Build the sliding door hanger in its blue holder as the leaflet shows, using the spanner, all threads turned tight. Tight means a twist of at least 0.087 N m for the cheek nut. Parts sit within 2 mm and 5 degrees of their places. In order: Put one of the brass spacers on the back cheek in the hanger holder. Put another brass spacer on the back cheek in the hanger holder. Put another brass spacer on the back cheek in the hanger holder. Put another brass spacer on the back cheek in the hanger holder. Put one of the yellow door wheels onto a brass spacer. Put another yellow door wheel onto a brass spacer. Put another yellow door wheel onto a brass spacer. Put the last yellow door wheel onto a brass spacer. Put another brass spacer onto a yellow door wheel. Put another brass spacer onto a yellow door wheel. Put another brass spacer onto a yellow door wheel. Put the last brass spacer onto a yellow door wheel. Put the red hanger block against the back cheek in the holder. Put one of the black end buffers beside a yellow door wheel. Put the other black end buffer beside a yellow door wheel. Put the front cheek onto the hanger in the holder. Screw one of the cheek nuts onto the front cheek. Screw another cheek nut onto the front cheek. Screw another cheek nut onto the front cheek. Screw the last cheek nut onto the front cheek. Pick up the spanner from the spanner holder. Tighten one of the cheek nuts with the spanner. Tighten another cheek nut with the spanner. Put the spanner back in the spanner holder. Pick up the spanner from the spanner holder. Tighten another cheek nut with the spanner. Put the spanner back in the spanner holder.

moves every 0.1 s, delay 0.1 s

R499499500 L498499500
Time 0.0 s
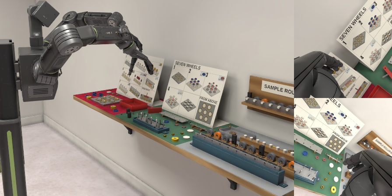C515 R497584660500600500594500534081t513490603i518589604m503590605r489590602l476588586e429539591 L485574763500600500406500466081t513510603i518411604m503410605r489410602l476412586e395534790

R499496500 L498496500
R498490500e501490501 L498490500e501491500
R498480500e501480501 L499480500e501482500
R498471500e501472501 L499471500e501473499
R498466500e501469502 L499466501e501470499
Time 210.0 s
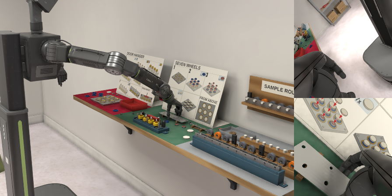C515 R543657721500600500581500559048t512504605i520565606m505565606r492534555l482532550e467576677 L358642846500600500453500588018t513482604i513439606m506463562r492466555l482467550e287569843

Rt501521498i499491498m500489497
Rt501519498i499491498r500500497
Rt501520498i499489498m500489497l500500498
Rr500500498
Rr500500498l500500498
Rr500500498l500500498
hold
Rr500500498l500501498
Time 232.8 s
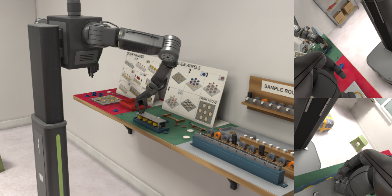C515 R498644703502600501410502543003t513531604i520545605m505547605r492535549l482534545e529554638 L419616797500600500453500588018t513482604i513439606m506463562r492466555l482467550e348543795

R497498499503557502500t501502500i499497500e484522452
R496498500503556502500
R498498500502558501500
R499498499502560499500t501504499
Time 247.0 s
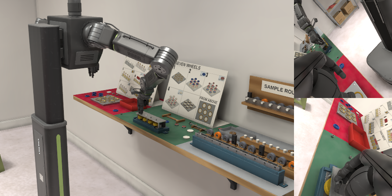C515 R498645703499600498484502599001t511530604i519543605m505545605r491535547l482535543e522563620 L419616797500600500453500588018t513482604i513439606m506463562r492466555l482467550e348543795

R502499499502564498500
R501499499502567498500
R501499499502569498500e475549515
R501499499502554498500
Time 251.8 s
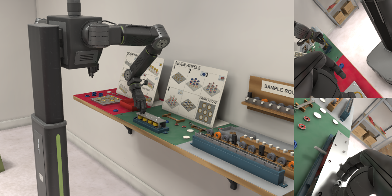C515 R498644703500600500539500408018t513524604i519555605m505554605r492534555l482533550e519546687 L419616797500600500453500588018t513482604i513439606m506463562r492466555l482467550e348543795

R499500498500504500500i500495500m500496500
R500500498500506500500t499504500i500495500m500496500
R500500499500508500500t499500500i500495500m500496500
R500500499500513500500t500499500i500495500m500496500
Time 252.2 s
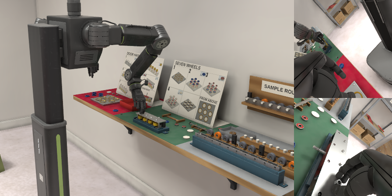C515 R498644703500600500536500407009t513528604i519549605m505550605r492534555l482533550e519546687 L419616797500600500453500588018t513482604i513439606m506463562r492466555l482467550e348543795

R500500498500521500500i500495500m500496500
R500500499501532500500t500499500i500500499m500496500
R500500499501546500500t500501500i500498499m500499500e510508481
R500500499500559500500t500506499i499496499m500499499r500500499
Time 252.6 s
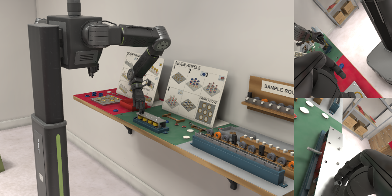C515 R498645703500600500518500402006t513527604i520546606m505545605r492534555l482533550e520547685 L419616797500600500453500588018t513482604i513439606m506463562r492466555l482467550e348543795

R500500499500568500500t501510497i499494498m500498498r500500497l501500498
R500500499500572500500t501510497m500497498e517509458
R500500499500574500500t502510497i499494498
R500499499500574500500r500500498l501500498e516511442
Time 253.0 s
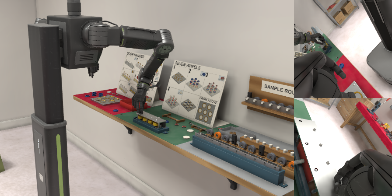C515 R498645703500600500455500411003t512529604i520545605m505545604r492534553l482533548e524551675 L419616797500600500453500588018t513482604i513439606m506463562r492466555l482467550e348543795

R500499499500575501500r500500498
R500499498501575501500r500500498l500500498
R500499498501575501500e507504436
R500499498501575500500t503509497r500500498l500500498
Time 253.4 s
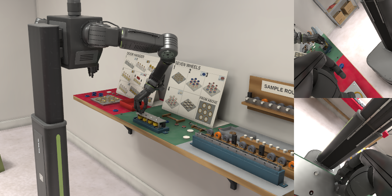C515 R498645703500600500405500469003t512529604i521544605m505545604r492534551l483533546e528554657 L419616797500600500453500588018t513482604i513439606m506463562r492466555l482467550e348543795

R500499498501575500500e499502438
R500499498501574500500t503509497i498494498m499495498r500501498l500501498e495505437
R500499498501569500500e492509445
R499499498502564501500e488514448
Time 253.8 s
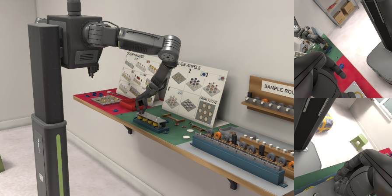C515 R498645703501600499411502545002t512530604i520543605m505545605r492534549l482533544e529554639 L419616797500600500453500588018t513482604i513439606m506463562r492466555l482467550e348543795

R498499499502559501500e481527447
R498499499503558501500t503507498r500501499l500501499
R499499499502559500500
R500499498502560499500
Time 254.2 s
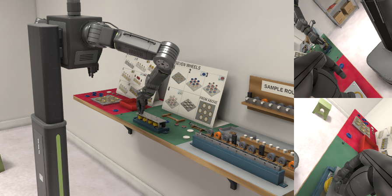C515 R498645703500600498456502590001t512530604i520542605m504545605r492535548l482534543e524560623 L419616797500600500453500588018t513482604i513439606m506463562r492466555l482467550e348543795

R501499498502562498500
R501499499502563498500
R501499499502566498500
R501499499502569498500e473548511
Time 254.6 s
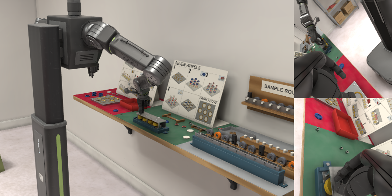C515 R498645703499600498517503598001t513531604i520543605m504546605r492535547l482535543e514573613 L419616797500600500453500588018t513482604i513439606m506463562r492466555l482467550e348543795

R501499499502561498500
R500499498502542498500t502507498m500493497r499501499
R500499498
hold
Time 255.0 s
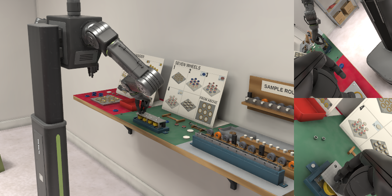C515 R498645703499600499572501569001t514531604i520543606m504544605r492536547l482535543e507586616 L419616797500600500453500588018t513482604i513439606m506463562r492466555l482467550e348543795

Rt500507498m500496498
Rt500508498i498493497m500495498
hold
R500499498500499500500t500504499i499496499m500498499
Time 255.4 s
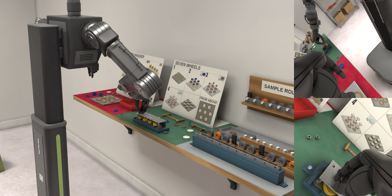C515 R498645703500600500578500563001t514531604i521544606m505544605r491536547l482535542e506588617 L419616797500600500453500588018t513482604i513439606m506463562r492466555l482467550e348543795

R500499499500497500500t500500499i499500500m500500499
R500499499500494500500t500499500i500501500m500501500
R500498499500490500500t500498500i500501500m500501500
R500496499500482500500t500498500i500502500m500502500
R500493499500471500500t500497500i500503500m500503500
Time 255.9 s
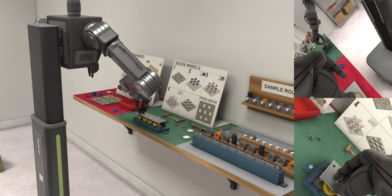C515 R498645703500600500574500568004t514529604i521546606m505546605r491536547l482535542e507587616 L419616797500600500453500588018t513482604i513439606m506463562r492466555l482467550e348543795

R500492499500458500500t500494500i499511499m500509500r500499503l500499503
R500491499500444500500t499496500e523456488
R499492499500433501500t499498500i499506499r500498506l501498505e528450494
R499494499501427501500i500501500m501502500r500500503l500499502e532448509
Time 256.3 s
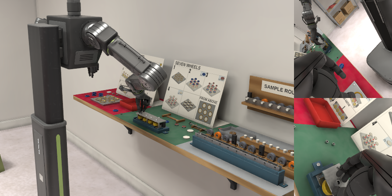C515 R498643703500600498537502593018t513524604i520556605m505554605r491535549l481534545e511579613 L419616797500600500453500588018t513482604i513439606m506463562r492466555l482467550e348543795

R500495500502427502500i500499500r500500503l500500501
R502495500503431502500i500499500l500500501
R504496501503434501500r500500502
R505496501502434500500e521476544
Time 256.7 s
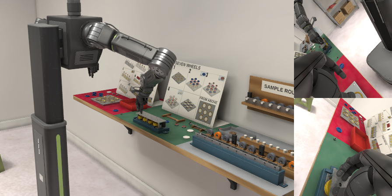C515 R497642702500600498463502593018t513524604i520555605m505555605r491535553l481533547e521564617 L419616797500600500453500588018t513482604i513439606m506463562r492466555l482467550e348543795

R503497501502430501500l501500501e515491547
R500497501501426502500r500500501l501500501
R498497501501424503500l501500501
R498497501501423503500l500500501e505504562
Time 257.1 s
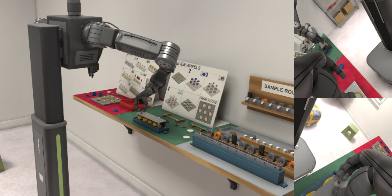C515 R498642702502600499411502545018t513524604i520555605m505555605r491535554l482533549e526559630 L419616797500600500453500588018t513482604i513439606m506463562r492466555l482467550e348543795

R498497500500423502500r500499501l500500501
R499498500500423501500e501489572
R499498500499423500500e497479579
R500499500499423500500e492470583
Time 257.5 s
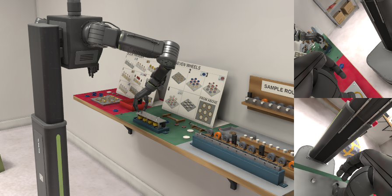C515 R498642702500600501405501468018t513524604i520555605m505555605r491534556l482533550e528560648 L419616797500600500453500588018t513482604i513439606m506463562r492466555l482467550e348543795

R500500499499423499500e486466581
R501503499499423499500e481471573
R501505498499423499500
R501506498499423499500e477484553
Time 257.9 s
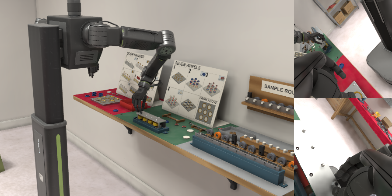C515 R498643703500600502457501410018t513524604i520555605m505555605r491534556l482533550e526551671 L419616797500600500453500588018t513482604i513439606m506463562r492466555l482467550e348543795

R501506498498428499500
R501504499499447499500
hold
hold
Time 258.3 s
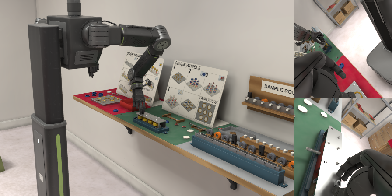C515 R498645702500600500525500403018t513524604i520555605m505555605r491534556l482533550e520547685 L419616797500600500453500588018t513482604i513439606m506463562r492466555l482467550e348543795

hold
R500500499500498500500
hold
hold
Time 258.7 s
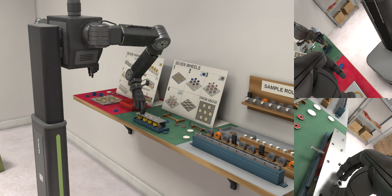C515 R498645703500600500532500405018t513524604i520555605m505555605r491534556l482533550e519546686 L419616797500600500453500588018t513482604i513439606m506463562r492466555l482467550e348543795

R499499499500501500500t500502500i500497500m500497500
R499499499500503500500t500504500i500496500m500495500
R500500499500505500500i500496500m500495500
R500500499500506500500t500503500i500495500m500495500
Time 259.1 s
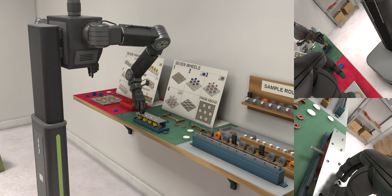C515 R498645703500600500531500405013t513526604i520552605m506552605r491534556l482533550e519546686 L419616797500600500453500588018t513482604i513439606m506463562r492466555l482467550e348543795

R500500499500509500500t500503500i500495500m500495500
R500499498500513500500t500503500i500495500m500495500
R500500498500521500500t500499500i500495500m500495500
R500500498500531500500t500501500i500497500m500497500
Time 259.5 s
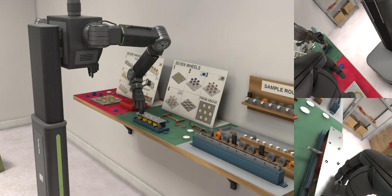C515 R498645703500600500521500402006t513528604i520547606m506546606r491534556l482533550e520547685 L419616797500600500453500588018t513482604i513439606m506463562r492466555l482467550e348543795

R500500498500548500500t501506499i499498499m500499499r500500499e511509478
R500500499501562500500t501511497i499498498m499498498r500500497l500500498
R500500499500573500500t502512496i499497498m499497498l501500498e517510459
R500500499500578500500t503512496i499495498m500496498
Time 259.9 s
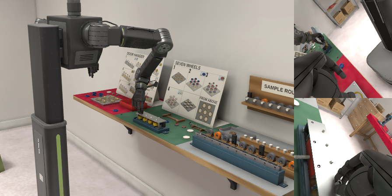C515 R498645703500600500472500404003t511529604i520546605m505545605r491534554l482533549e522549680 L419616797500600500453500588018t513482604i513439606m506463562r492466555l482467550e348543795

R500500498500580500500r500500498l501501498
R500499498500580500500r500500498
R500499498500580500500r500500498l500500498
R500499498501581501500m499496498r500500498l500500498
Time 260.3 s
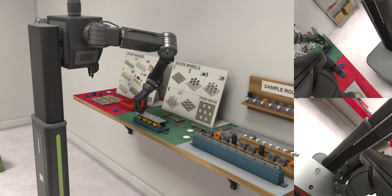C515 R498645703501600500410501456003t512530604i520546605m506544605r491534551l482534546e528553664 L419616797500600500453500588018t513482604i513439606m506463562r492466555l482467550e348543795

R500499498501581501500
R500499498501580501500r500501498l500501498e500501434
R500499498501572501500e496503442
R500499498501563501500e495501453
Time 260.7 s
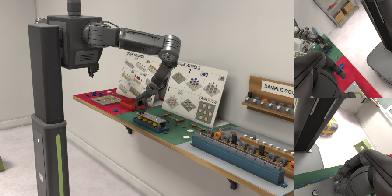C515 R498645703501600499407502537001t512531604i520545605m505544605r492534549l482534544e529554643 L419616797500600500453500588018t513482604i513439606m506463562r492466555l482467550e348543795

R499499498501556501500m500495498r500501498l500501499e495500464
R498499499502551501500e490512463
R497499499502548501500
R498499499502548501500
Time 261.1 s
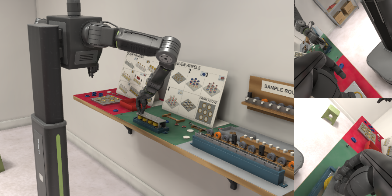C515 R498645703501600498444502583001t513531604i520545605m505545605r492535547l482535543e527554631 L419616797500600500453500588018t513482604i513439606m506463562r492466555l482467550e348543795

R498499498502552500500
R499499498501558499500
R500499498501564499500
R500499498502568498500
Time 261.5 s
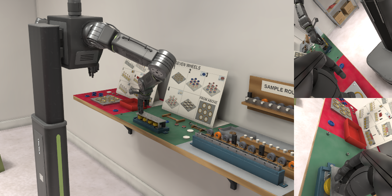C515 R498645703499600498494502600001t512531604i520545605m505545605r492535547l482535543e520566617 L419616797500600500453500588018t513482604i513439606m506463562r492466555l482467550e348543795

R500500499502573498500
R500500499502573498500e472552514
R500499499502557499500
R500499499502535499500
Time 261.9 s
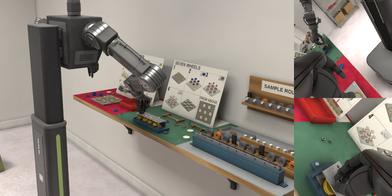C515 R498645703499600499562502578001t513531604i520545605m505545605r492535547l482535543e511581615 L419616797500600500453500588018t513482604i513439606m506463562r492466555l482467550e348543795

hold
hold
hold
hold
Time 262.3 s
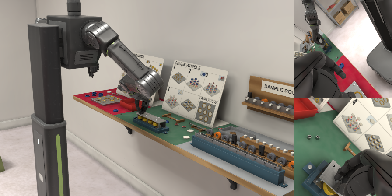C515 R498645703500600500578500563001t513531604i521546605m505544605r492535547l482535543e507587618 L419616797500600500453500588018t513482604i513439606m506463562r492466555l482467550e348543795

R500499499500499500500t501507498m500496498r500501500
R500499499500496500500t500502499i499498499m500499499
R500498499500492500500t500499500i500501500m500501500r500499500
R499497499500486500500t500499500i500502500m500502500r500499500
R499494499500477500500t500499500i500502500m500502500
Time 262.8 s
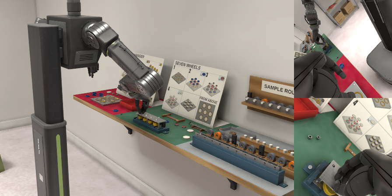C515 R498645703500600500576500565003t513530604i520546605m505545605r492536547l482535543e508586617 L419616797500600500453500588018t513482604i513439606m506463562r492466555l482467550e348543795

R499492499500466500500t500498500i500502500m500503500
R500491499500451500500t500495500i500506500m500507500r500500501l500499501
R499492498500437501500i500506500m500509500r500498502l500500502e524453491
R500494498500429501500t500497500m500507500r500499505l500499503e529448502
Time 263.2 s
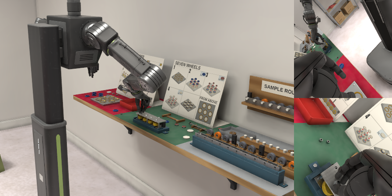C515 R498643703500600499552501585010t513527604i521550605m505549605r492535548l482535543e511580614 L419616797500600500453500588018t513482604i513439606m506463562r492466555l482467550e348543795

R500495499501427501500m500503500l501498503
R502495500502430502500i499501500r500500503l501498504
R503496501503435501500m500499500r500500502
R505497501502437501500r500500502l500500503
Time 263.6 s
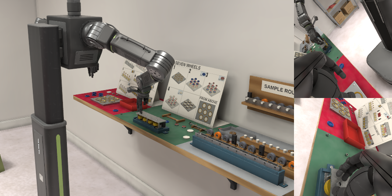C515 R497642702500600497479503598018t513524604i520554605m505556605r492534552l482533547e520565617 L419616797500600500453500588018t513482604i513439606m506463562r492466555l482467550e348543795

R504497501502434500500
R502497501501429501500r500500502
R499497501501424503500e508507552
R498497500500422503500
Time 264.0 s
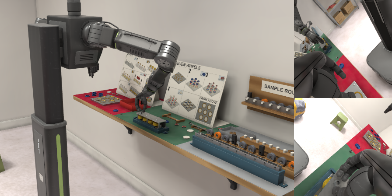C515 R498642702503600499422503563018t513524604i520555605m505555605r492534555l482533550e526558629 L419616797500600500453500588018t513482604i513439606m506463562r492466555l482467550e348543795

R498497500500421503500
R498497500499421502500e501496569
R498498500499421501500e498483578
R499499499499421500500e494472583
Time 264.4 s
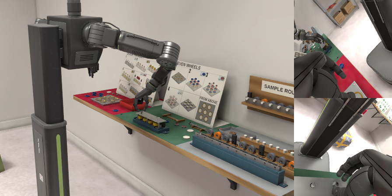C515 R498642703501600501401501487018t513524604i520555605m505555605r492534555l482533550e528560645 L419616797500600500453500588018t513482604i513439606m506463562r492466555l482467550e348543795

R500500499499421499500e488468582
R501502498499421499500e482470577
R502503498498421499500e478475568
R502505498498421499500e476479559
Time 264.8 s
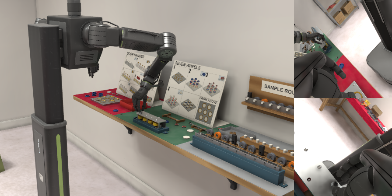C515 R497642703500600502442501418018t513524604i520555605m505555605r492534555l482533550e526552669 L419616797500600500453500588018t513482604i513439606m506463562r492466555l482467550e348543795

R501506498499421499500e475485551
R501506499499429499500e479488539
R500504499499450499500e484493527
hold
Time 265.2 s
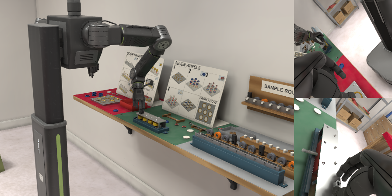C515 R498644703499600501519501402018t513524604i520555605m505555605r492534555l482533550e520546685 L419616797500600500453500588018t513482604i513439606m506463562r492466555l482467550e348543795

hold
hold
hold
hold
